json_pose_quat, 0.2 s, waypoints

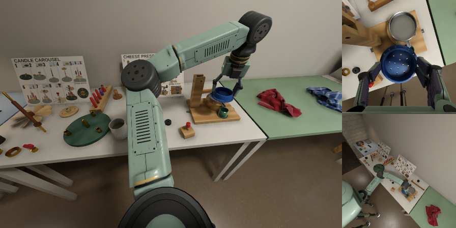R 681 -307 213, 19 -6 -98, -33 -94 0, 84. Base. Head -6 43. Camera 238 -8 501, 72 -7 -69, -10 -99 0
{"arm": {"position": [0.681, -0.307, 0.213], "rotation": [0.015, 0.981, -0.168, 0.100], "gripper": 0.084}, "base": [0.000, 0.000, 0.000], "head": [-0.101, 0.757]}

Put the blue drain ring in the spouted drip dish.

{"arm": {"position": [0.722, -0.345, 0.196], "rotation": [0.024, 0.972, -0.210, 0.104], "gripper": 0.074}}
